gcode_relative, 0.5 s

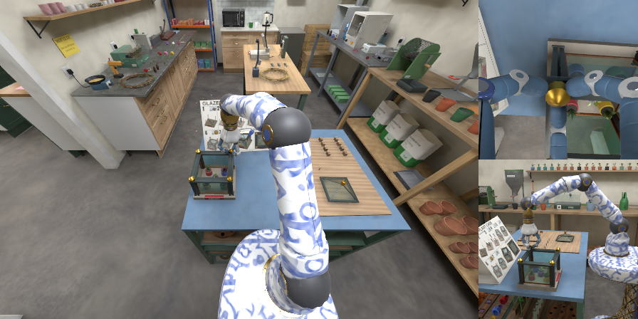R 558 188 1046, 0 1 -100, -90 44 1, 23, tips 0 -20 133, 16 8 133, -17 10 133. Base. Head 0 49. Camera 18 151 1604, 66 0 -75, 0 -100 0

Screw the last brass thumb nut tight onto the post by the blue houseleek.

G91 G1 X-0.4 Y0.6 Z-0.6 A-0.1 B0.5 C-62.9 S4.2
M100 (thumb) 0.0 9.3 -5.2
M100 (index) -12.6 -8.1 -8.8
M100 (middle) 13.6 -7.4 -8.7
